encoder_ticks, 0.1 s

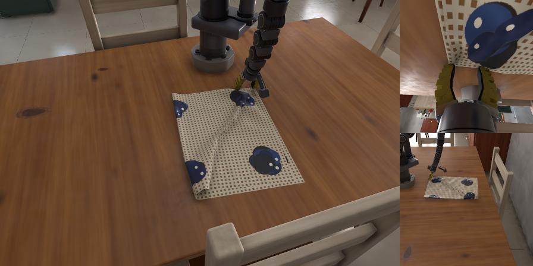R joints -57 18 2 34 10 4 2, 95 184 18, -28 -24 -93, 66 -75 0, 43. Camera 816 422 576, -59 -34 -74, -51 86 0
1401,2251,2073,2432,2161,2097,2074,43

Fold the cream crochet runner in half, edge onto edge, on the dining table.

1401,2247,2073,2433,2160,2099,2073,40
